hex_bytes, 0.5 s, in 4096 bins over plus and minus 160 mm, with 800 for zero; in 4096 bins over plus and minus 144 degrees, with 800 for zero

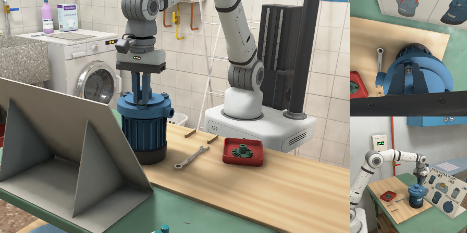R -77 293 906, 0 100 0, -95 0 30, 12. Base. Camera 493, 1 35 94, 100 -3 0

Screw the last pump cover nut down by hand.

7F77FB8018037FB839C11800800800
